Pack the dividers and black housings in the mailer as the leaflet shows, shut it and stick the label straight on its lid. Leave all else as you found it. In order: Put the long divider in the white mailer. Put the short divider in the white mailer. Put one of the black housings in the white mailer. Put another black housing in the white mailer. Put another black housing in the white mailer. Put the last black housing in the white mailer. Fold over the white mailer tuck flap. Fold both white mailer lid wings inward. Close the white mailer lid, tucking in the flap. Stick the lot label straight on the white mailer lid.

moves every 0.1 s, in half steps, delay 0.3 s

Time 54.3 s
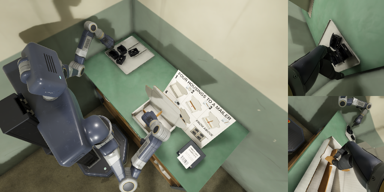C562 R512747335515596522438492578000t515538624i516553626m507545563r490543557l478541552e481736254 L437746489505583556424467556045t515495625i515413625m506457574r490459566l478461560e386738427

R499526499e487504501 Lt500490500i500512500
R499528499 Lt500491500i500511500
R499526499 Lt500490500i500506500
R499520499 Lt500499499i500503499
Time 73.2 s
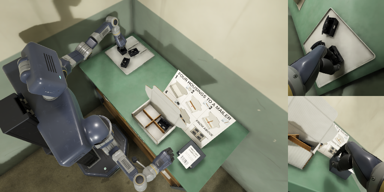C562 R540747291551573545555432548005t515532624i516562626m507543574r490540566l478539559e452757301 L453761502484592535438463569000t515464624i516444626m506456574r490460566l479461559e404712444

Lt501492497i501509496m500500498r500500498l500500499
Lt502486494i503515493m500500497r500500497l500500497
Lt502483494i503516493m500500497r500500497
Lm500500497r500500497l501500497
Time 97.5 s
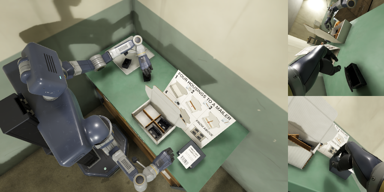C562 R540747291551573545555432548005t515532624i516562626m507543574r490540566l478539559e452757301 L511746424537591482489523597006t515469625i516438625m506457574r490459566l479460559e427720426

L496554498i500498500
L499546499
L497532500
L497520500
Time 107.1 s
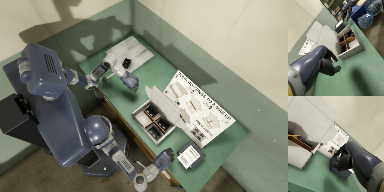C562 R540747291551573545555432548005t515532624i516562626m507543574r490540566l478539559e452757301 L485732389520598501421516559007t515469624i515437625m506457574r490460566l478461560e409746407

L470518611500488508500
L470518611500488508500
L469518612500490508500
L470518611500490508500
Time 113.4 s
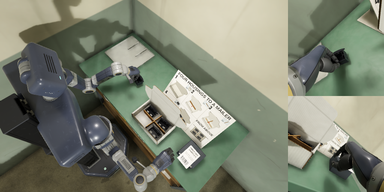C562 R540747291551573545555432548005t515532624i516562626m507543574r490540566l478539559e452757301 L489754414500600501424500435000t515458624i517446625m506455563r490457556l478458551e407750399

L499518501
L497510500
hold
hold
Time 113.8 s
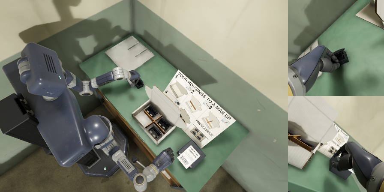C562 R540747291551573545555432548005t515532624i516562626m507543574r490540566l478539559e452757301 L489762414500600500424500435000t515458624i517446625m506455563r490457556l478458551e403752396

Lt504484494
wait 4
Lt502492497i501508497
Lt499500500i500501500
Lt500501500i500499500
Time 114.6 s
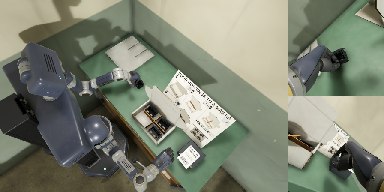C562 R540747291551573545555432548005t515532624i516562626m507543574r490540566l478539559e452757301 L489762414500600500424500435000t515460624i517445625m506455563r490457556l478458551e403753395

Lt500502500i500497500
Lt501503500i500496500
Lt501503500
Lt500504500m500500502r500501502l500501501
Lt500504500i499499500m500501505r500502504l501502503
Lm500501504r501503505l501503504
Lt500502500m500501507r500501506l501501505
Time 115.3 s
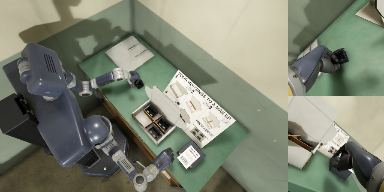C562 R540747291551573545555432548005t515532624i516562626m507543574r490540566l478539559e452757301 L489762414500600500424500435000t516463624i517441625m506455563r490457556l478458551e403753395

Lm500500504
Lm500499504r500500504l500500503
L499484501m500500502r500500502
L497456500m500500502r500500502l500500502
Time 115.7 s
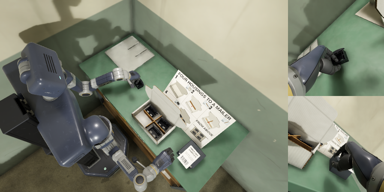C562 R540747291551573545555432548005t515532624i516562626m507543574r490540566l478539559e452757301 L489762414500600500424500435003t515467624i516440625m506457570r490460562l479461556e403753395

L500444497501510499500i500499500m500500502
L507454496503526497500m500500502
L507468496504540496500
L506482497506550494500
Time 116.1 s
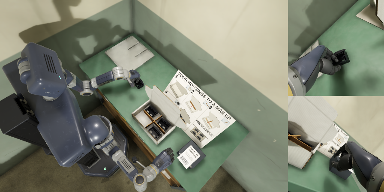C562 R540747291551573545555432548005t515532624i516562626m507543574r490540566l478539559e452757301 L489756414500600501423500436003t515467624i516440625m506457573r490459565l478461559e406751398

L506490497507554493500
L504492496506556492500
L504492496505556490500
L506494497503556492500
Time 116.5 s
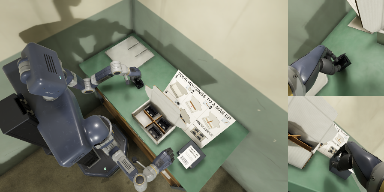C562 R540747291551573545555432548005t515532624i516562626m507543574r490540566l478539559e452757301 L491750413504600504407505464004t515467624i516439625m506457574r490459566l478461560e405750400

L507494496503556492500e495492527
L509494497502556490500
L509494497500558489500
L507492496500558489500
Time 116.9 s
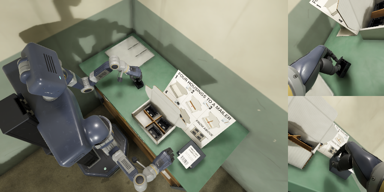C562 R540747291551573545555432548005t515532624i516562626m507543574r490540566l478539559e452757301 L493749412512599504401512507004t515467624i516439625m506457574r490459566l478461560e403750404

L507494496499556490500
L509494497499556490500
L507494499497550491500
L506494497496540493500
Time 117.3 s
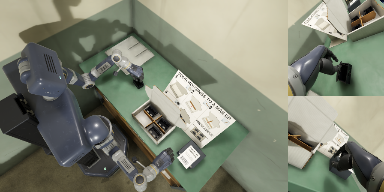C562 R540747291551573545555432548005t515532624i516562626m507543574r490540566l478539559e452757301 L496747411520598498414519548004t515467624i516439625m506457574r490459566l478461560e406746411

L503496497499526496500
hold
L497500500500502500500
L497500500
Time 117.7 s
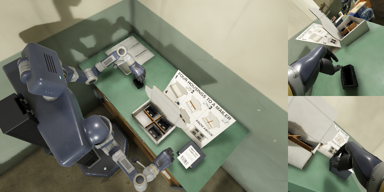C562 R540747291551573545555432548005t515532624i516562626m507543574r490540566l478539559e452757301 L498746411524596488437524574004t515467624i516439625m506457574r490459566l478461560e410741416

hold
L499508499500502500500t500506500i499494500
L497522497500510500500
L497538494500516500500
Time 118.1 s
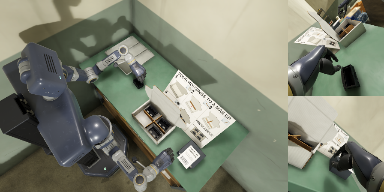C562 R540747291551573545555432548005t515532624i516562626m507543574r490540566l478539559e452757301 L498746410524596488439524575004t515467624i516439625m506457574r490459566l478461560e411741416

L497552494501520499500
L497552494501518499500t500501500
L497538497
L497524497
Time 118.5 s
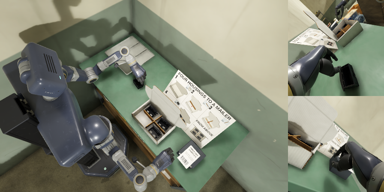C562 R540747291551573545555432548005t515532624i516562626m507543574r490540566l478539559e452757301 L498753410522596486446524580012t515472624i515434625m506457574r490459566l478461560e411741415

L497518500
L497512500
hold
hold
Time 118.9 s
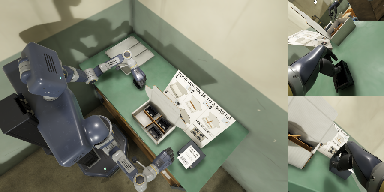C562 R540747291551573545555432548005t515532624i516562626m507543574r490540566l478539559e452757301 L498761409522596485451524584013t515473624i515434625m506457574r490459566l478461560e410742414

hold
Lt500495500i500505500
hold
Lt500495500i500505500
Lt500496500i501505500
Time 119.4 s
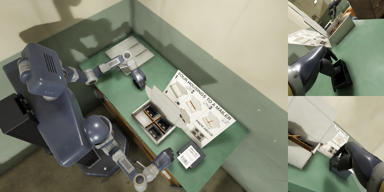C562 R540747291551573545555432548005t515532624i516562626m507543574r490540566l478539559e452757301 L498762409522596485451524584011t515472624i515435625m506457574r490459566l478461560e410743414

Lt500496500i501505500
Lt500496500i501505500
Lt499495500i500505500
Lt500496498i500505498
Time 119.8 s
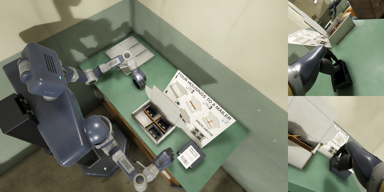C562 R540747291551573545555432548005t515532624i516562626m507543574r490540566l478539559e452757301 L498762409522596485451524584002t515466624i516441626m506457574r490459566l478461560e410743414

Lt501490496i502511495m500500497r500500498l501500498
Lt502484494i503516493r500500497
Lt502483494m500500497r500500497l501500497
Lm500500497r500500497
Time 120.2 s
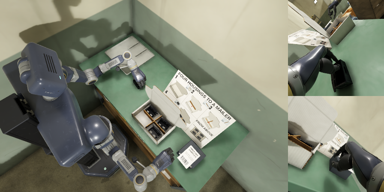C562 R540747291551573545555432548005t515532624i516562626m507543574r490540566l478539559e452757301 L498762409522596485451524584000t515465624i516444625m506456574r490459565l479461559e410743414

Lm500500497r500500497l501500498
Lm500500497r500500497l500500498
Lm500500497r500500497l500500498
L499490499
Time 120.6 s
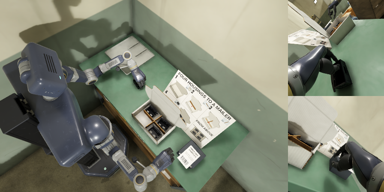C562 R540747291551573545555432548005t515532624i516562626m507543574r490540566l478539559e452757301 L498762409522596485451524584000t515464624i516444625m506456569r490460561l479461556e410743414

L499474499m500500497r500499497l500499498
L497456497
L496440493m500500497l500499498
L491430476499498499500
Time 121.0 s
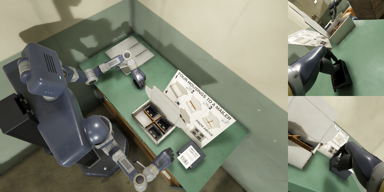C562 R540747291551573545555432548005t515532624i516562626m507543574r490540566l478539559e452757301 L498760409522596485451524584000t515464624i516444625m507456566r490459558l479460553e410742415

L480428447496494493500m500499498r500499499l500499499
L474430426493492490500
L471430420492492488500
L471432417493492487500r499499499
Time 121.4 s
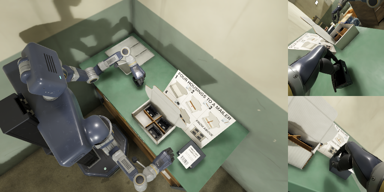C562 R540747291551573545555432548005t515532624i516562626m507543574r490540566l478539559e452757301 L496745403525596484449526582000t515464624i516444625m507456563r490459557l478459552e411742414

L473436416493490487500
L487452411495492491500
L508476404497494500500
L528498402501494507500
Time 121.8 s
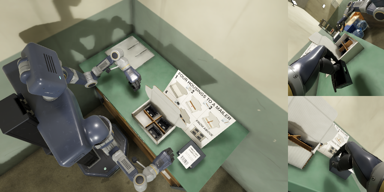C562 R540747291551573545555432548005t515532624i516562626m507543574r490540566l478539559e452757301 L490730385535592482447535577000t515464624i516444625m507455563r490457556l478459551e409746408

L542512402503496509500e543484493
L546520404504496510500
L548524405505496511500
L546528406504496510500
